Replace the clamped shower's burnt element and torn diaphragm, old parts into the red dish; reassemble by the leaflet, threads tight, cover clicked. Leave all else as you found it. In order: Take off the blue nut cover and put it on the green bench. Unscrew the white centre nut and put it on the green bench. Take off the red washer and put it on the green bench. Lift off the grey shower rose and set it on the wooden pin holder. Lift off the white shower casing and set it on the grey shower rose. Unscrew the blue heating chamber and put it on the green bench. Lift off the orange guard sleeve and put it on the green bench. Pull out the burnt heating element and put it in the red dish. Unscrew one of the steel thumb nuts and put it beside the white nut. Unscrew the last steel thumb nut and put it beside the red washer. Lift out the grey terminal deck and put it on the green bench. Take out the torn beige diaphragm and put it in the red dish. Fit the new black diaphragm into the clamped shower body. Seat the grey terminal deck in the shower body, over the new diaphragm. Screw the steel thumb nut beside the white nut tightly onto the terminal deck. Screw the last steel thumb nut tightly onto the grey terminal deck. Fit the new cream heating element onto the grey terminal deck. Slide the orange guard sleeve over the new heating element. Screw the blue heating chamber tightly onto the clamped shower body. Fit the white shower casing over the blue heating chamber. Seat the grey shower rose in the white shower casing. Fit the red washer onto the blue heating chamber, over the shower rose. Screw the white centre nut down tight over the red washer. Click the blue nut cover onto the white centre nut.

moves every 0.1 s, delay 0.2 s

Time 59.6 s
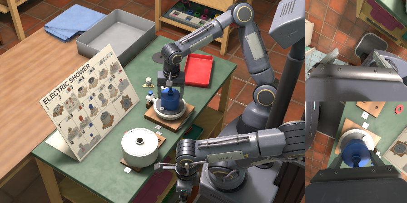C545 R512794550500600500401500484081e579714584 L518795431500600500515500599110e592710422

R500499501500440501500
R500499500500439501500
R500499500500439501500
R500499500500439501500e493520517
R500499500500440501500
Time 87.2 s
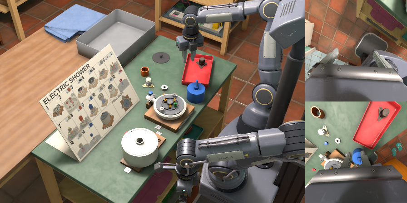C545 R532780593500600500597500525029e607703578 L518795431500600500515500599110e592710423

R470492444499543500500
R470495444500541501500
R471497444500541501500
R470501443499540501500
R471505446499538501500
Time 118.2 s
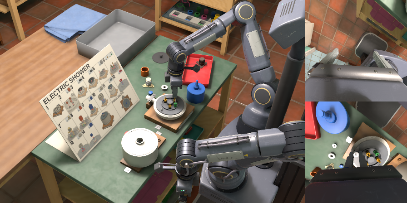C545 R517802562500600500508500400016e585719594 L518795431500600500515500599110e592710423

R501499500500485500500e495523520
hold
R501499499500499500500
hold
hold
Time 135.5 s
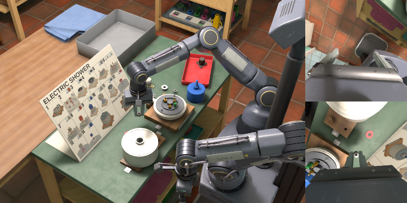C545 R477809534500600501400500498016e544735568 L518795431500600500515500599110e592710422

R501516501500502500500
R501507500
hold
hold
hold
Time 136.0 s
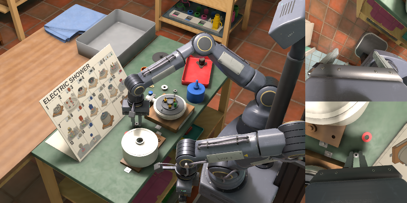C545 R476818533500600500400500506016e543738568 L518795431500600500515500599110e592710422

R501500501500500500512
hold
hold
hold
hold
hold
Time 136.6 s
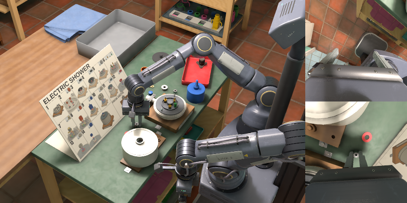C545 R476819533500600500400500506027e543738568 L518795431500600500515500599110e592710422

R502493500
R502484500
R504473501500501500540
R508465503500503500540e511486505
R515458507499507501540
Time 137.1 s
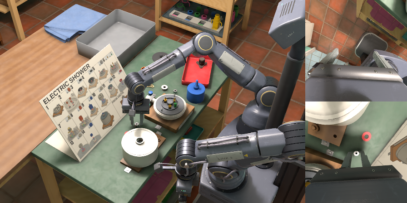C545 R476813533500600500400500506043e544736568 L518795431500600500515500599110e592710422

R525454513500511500533
R533452516500514500500
R537454517500516500500
R540458519500516500500
R544463521500516499500
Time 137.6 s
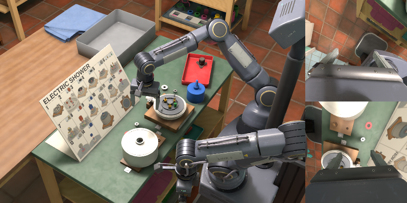C545 R489790540499600500403499526090e559721574 L518795431500600500515500599110e591710423

R543475521499515499500
R540489519499513499500
R532508515500511499500
R521525510500509499500
R511533505500507500500
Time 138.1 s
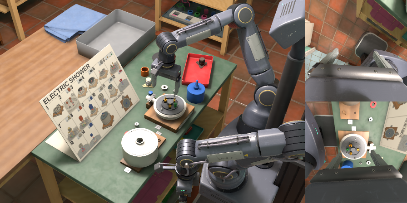C545 R508780548499600500412500548090e578711578 L518795431500600500515500599110e591710422

R505535503500505500500
R502531500
R501530500
R501525500
R501519500
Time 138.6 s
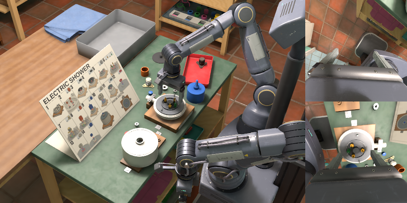C545 R512798550500600500417500556090e579712581 L518795431500600500515500599110e591710422

R501512500500500500478e495506504
hold
hold
hold
hold
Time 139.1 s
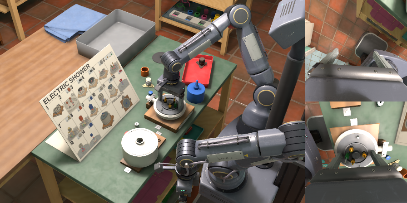C545 R512804550500600500417500556086e577714582 L518795431500600500515500599110e592710422

hold
hold
R500500500500500500492
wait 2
R501490500
R501478500
R501467502
R501461506
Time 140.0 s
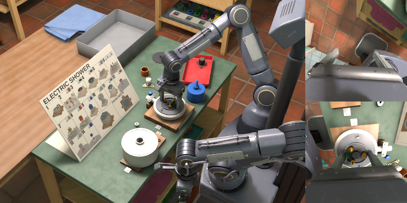C545 R512801550500600500417500556074e578713581 L518795431500600500515500599110e592710422

R500461519
R500465533
R500479547
R499495555
R499508559
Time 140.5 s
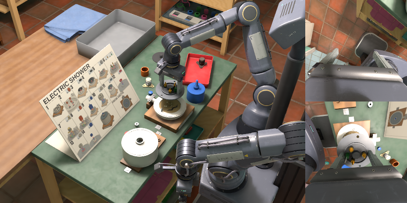C545 R512783560500600499417500556074e586710583 L518795431500600500515500599110e592710422

R499516560
R499522557
R500526555
R500530553
R499533550e495521522
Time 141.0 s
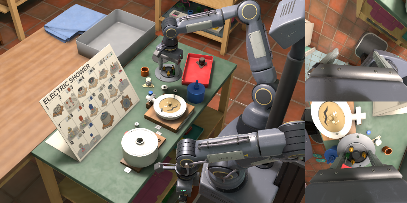C545 R511790590500600499417501555074e587716591 L518795431500600500515500599110e592710422

R499537548
R500539542
R500537531
R500532519
R500523508
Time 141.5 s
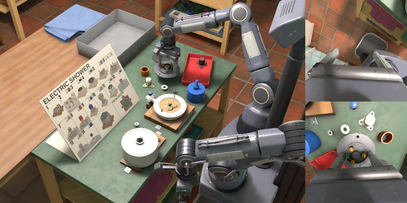C545 R511809615500600499417501555074e584727602 L518795432500600500515500599110e592710422

R501514502
R501506499
hold
hold
R500500499500500500511
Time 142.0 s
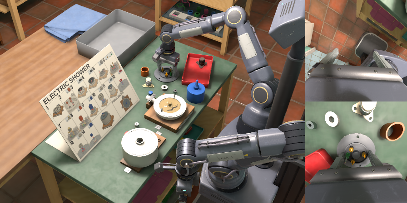C545 R511819618500600500417500556074e582730604 L518795431500600500515500599110e592710422

hold
hold
hold
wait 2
R501493499
R501483500
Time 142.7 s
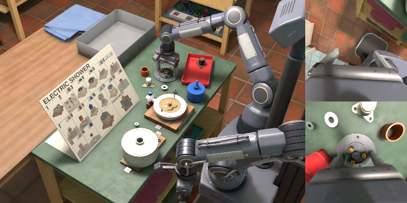C545 R511819618500600500417500556085e582731604 L518795431500600500515500599110e592710422

R501473500
R501469500
R501462498500500500460
R501453495500500500460
R501448485500500500460
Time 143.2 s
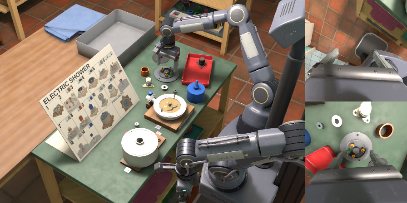C545 R511806618500600500417500556085e584726601 L518795431500600500515500599110e591710423

R501449471
R502459456
R502473445500500500460e508483484
R502486438500500500472
R502495436
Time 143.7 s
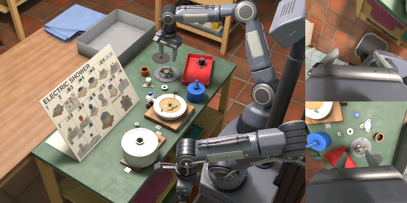C545 R511784601500600500417500556045e588716592 L518795431500600500515500599110e591710422

R503503436
R503508436
R502513439
R501518438
R502522446
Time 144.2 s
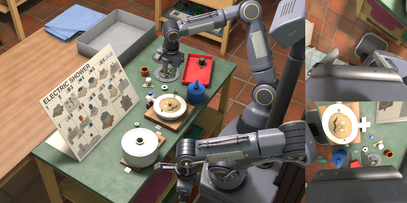C545 R512786569500600500417500556029e587711584 L518795431500600500515500599110e591710423

R502524460
R502527474
R501528489
R500526498
R500521500
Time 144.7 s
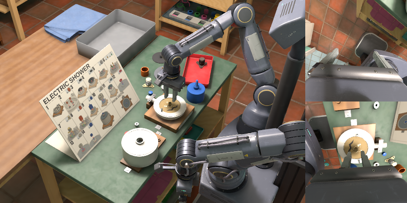C545 R512797550500600500417500556029e579711581 L518795431500600500515500599110e591710423

R501513500500500500471
hold
hold
hold
hold
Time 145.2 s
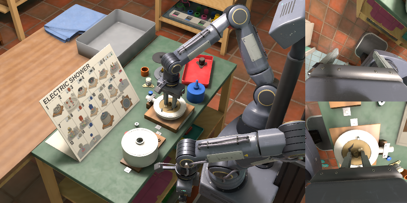C545 R512805550500600500417500556029e575714581 L518795431500600500515500599110e592710422

hold
hold
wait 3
R500489500
R501477500
R502467501500502501500e513493500
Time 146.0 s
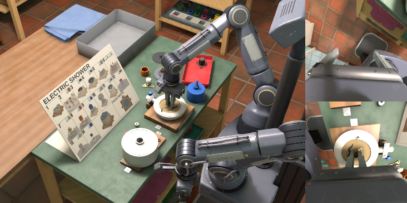C545 R512804550500600500417500556012e576713581 L518795431500600500515500599110e591710422

R503462504500505500500
R509460516500510500500
R516463528500515500500
R524475542500520500500
R529489551500523500500
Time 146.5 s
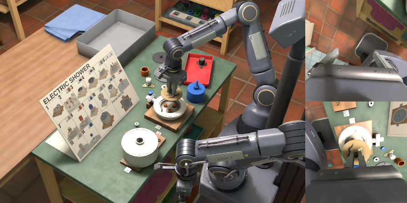C545 R515785556499600500425499566012e588708581 L518795431500600500515500599110e591710423

R531503556500525500500
R531511555500526500500
R530517554500527499500
R530520553500526500500
R529523553500525500500
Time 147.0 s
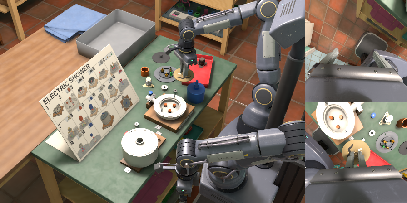C545 R531787583500600500462500592012e605704581 L519795431500600500515500599110e591710422

R529525553500525500500
R526526548501522500500
R525528545501519500500
R519525533501513500500
R512520521500507500500
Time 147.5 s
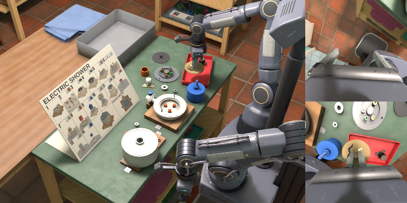C545 R545800609500600500502500600012e610706584 L519795431500600500515500599110e591710422

R505511509500503500500
hold
hold
hold
hold
hold
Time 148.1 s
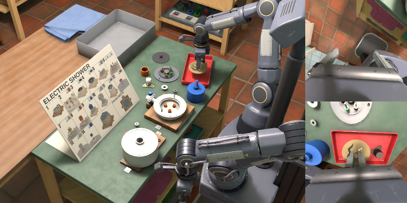C545 R548806615500600500509500600012e609707586 L519795431500600500515500599110e591710422

R500499498
hold
R499499499
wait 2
R499507497
R498515494
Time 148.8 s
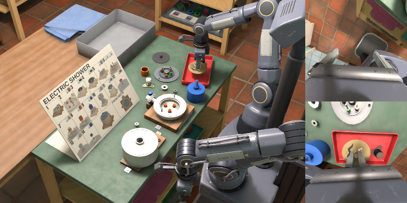C545 R548806615500600500509500600012e609707586 L518795431500600500515500599110e591710423

R498522495
R500523498
R501520500
R501515500
R500507500
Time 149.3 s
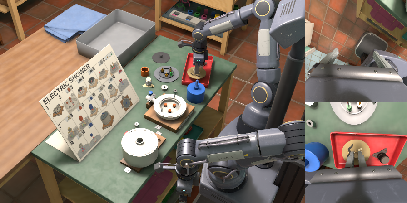C545 R547815613500600500509500600012e605710590 L518795431500600500515500599110e591710422

R500502499
hold
hold
R501500500500500500512
hold
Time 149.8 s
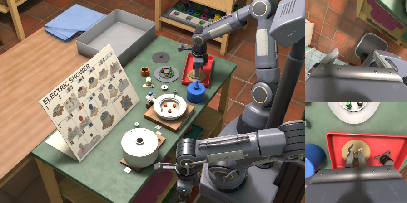C545 R547818613500600500509500600012e604711590 L518795431500600500515500599110e591710423

hold
hold
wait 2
R500497499
R500489499
R500479500
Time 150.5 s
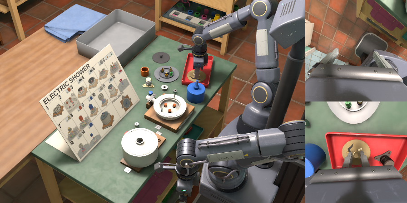C545 R547818613500600500509500600024e604710590 L518795431500600500515500599110e591710423

R499470501500501500500
R497464502500502500505
R489459509500504500500
R479458518500505500500
R468470528500507499500e480512515
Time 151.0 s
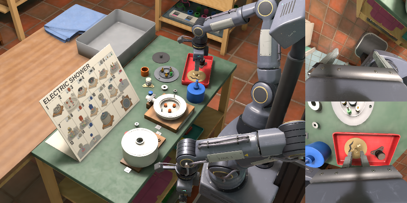C545 R545802615500600500512500599024e608707586 L519795431500600500515500599110e591710423

R460485534500508500500
R457500538500508500500
R456508538500508500500
R457515538501508500500
R457520538501508500500
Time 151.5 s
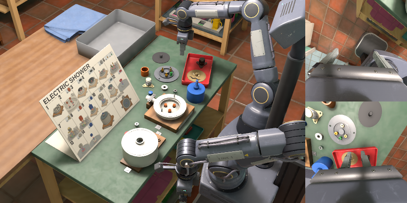C545 R526795632500600499525501597029e592718596 L518795431500600500515500599110e592710423

R459524535501508500500
R463525531501506501500
R474524523501504501500
R485520514
R494510506501501500500
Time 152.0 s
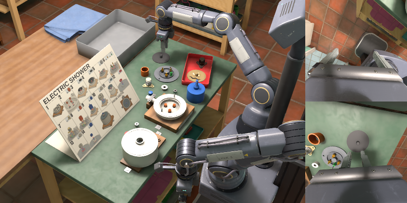C545 R506807649500600500537500593029e569741603 L518795432500600500515500599110e592710422

hold
R500500500
hold
hold
hold
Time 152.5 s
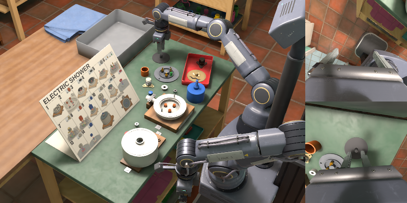C545 R505810651500600500537499593029e566744603 L518795431500600500515500599110e592710423

R501499500
hold
hold
R501499500
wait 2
R501506499
R501513499
R502517499
R501515499
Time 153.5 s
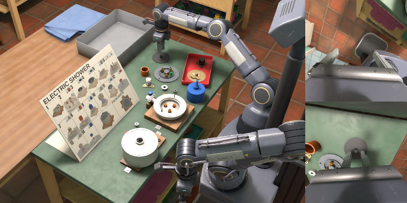C545 R505811651500600500537499593029e567745604 L518795431500600500515500599110e592710423

R501513499
R501509500
R501505500
hold
hold
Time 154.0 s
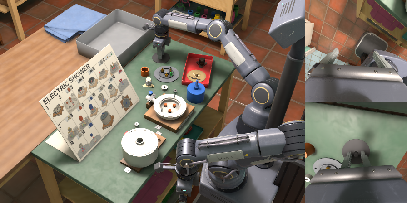C545 R505818651500600501537499593029e567747605 L518795431500600500515500599110e592710423

R501499499500500501471
hold
hold
hold
hold
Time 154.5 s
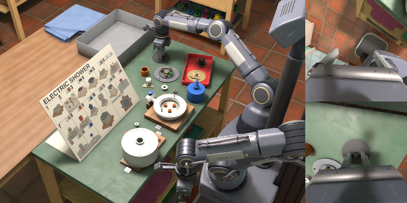C545 R505819651500600500537500593025e567746605 L518795431500600500515500599110e592710423

hold
hold
hold
R501488497
R501476491
R502465478
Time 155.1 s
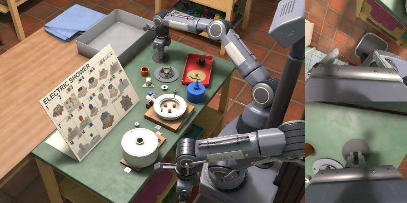C545 R505819651500600500537500593012e567746605 L518795431500600500515500599110e592710423

R503460465
R504458456
R505461452499500499500e518465483
R505463449
R505465447
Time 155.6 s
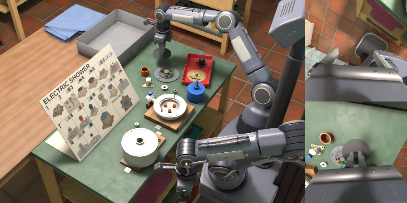C545 R506800636499600501537499593012e573731599 L518795431500600500515500599110e592710423

R505468446
R505470445
R505472444
R506474444
R506476443
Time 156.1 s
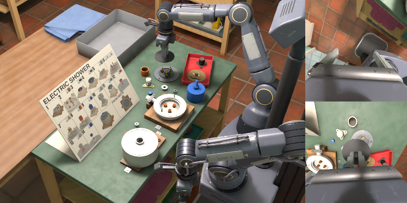C545 R508782605500600500538500593012e583713586 L518795431500600500515500599110e591710423

R506479441
R505484439500499500500
R506490438
R506499440
R505509443
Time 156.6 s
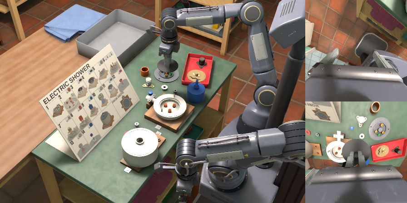C545 R510773577500600501537499593012e588706578 L518795431500600500515500599110e591710423

R505526449
R504540459
R503544476
R502543489e486508504
R501536498
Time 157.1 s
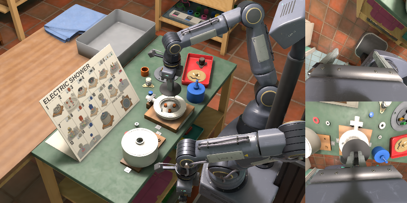C545 R512787551500600501537499593012e583705571 L518795431500600500515500599110e591710423

R501529500
R500522500
R501518500
R501510501
hold
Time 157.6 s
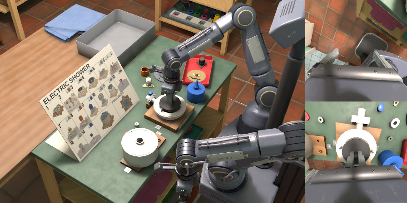C545 R512802550500600500537500593012e578708573 L518795431500600500515500599110e592710422

hold
R501499500
hold
R500500500
hold
R500502500
R500504500
R501505500
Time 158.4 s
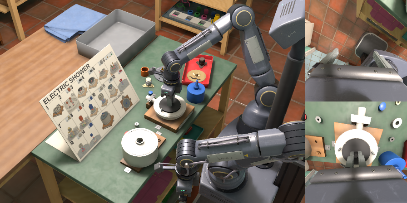C545 R512803550500600500537500593012e577709573 L518795431500600500515500599110e592710422

R501504500
R501503500
hold
hold
R501500500500500500512
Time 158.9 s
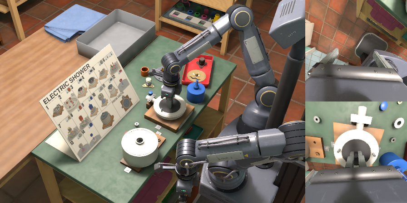C545 R512805550500600500537500593012e576709573 L518795431500600500515500599110e592710422

hold
hold
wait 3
R501494500
R501485500
R500474501500498501500
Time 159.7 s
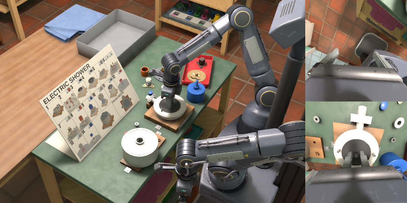C545 R512805550500600500537499593024e577709573 L518795431500600500515500599110e592710422

R500466503500495500500
R501461511500489500540
R501460523500482500540
R500466538500477500540
R499478550500473500540
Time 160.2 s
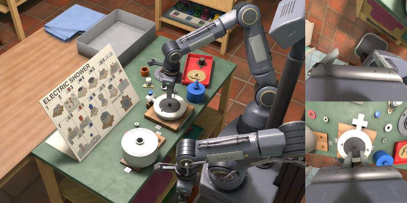C545 R512788555500600500522500598030e584706574 L518795431500600500515500599110e592710422

R499492558500470500540
R500503560500467500531
R500510560500466500500
R499515558501466500500
R499519557501467500500
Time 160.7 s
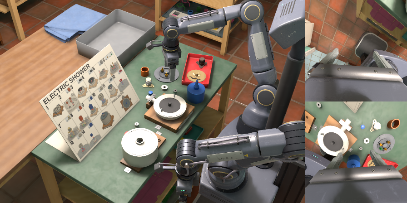C545 R512783580500600499474501597090e588708581 L518795431500600500515500599110e592710422

R499523556501468500500
R499526553500471500500e495523527
R499528549500475500500
R500528539501481501500
R500525523501487501500
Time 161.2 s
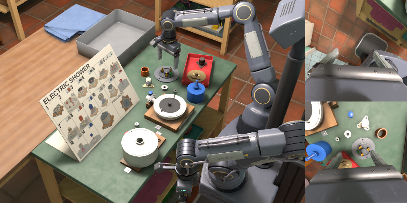C545 R511795609500600499427501569090e586718594 L518795431500600500515500599110e592710422

R501517511501493500500
R501507503
R501501500
hold
hold
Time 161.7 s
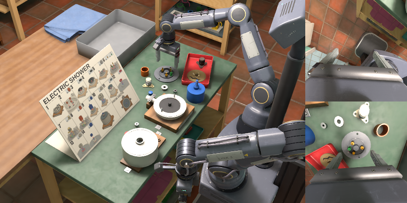C545 R511804619500600500417500556090e584725600 L518795431500600500515500599110e591710422

hold
R500510499
R500520499
R500528499
R500527499
R501522499
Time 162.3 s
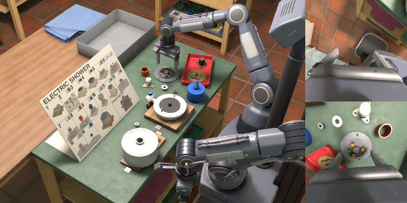C545 R511811618500600500417500556090e583727601 L518795431500600500515500599110e591710422

R501515500
R500507500
hold
hold
R501499499500499501478
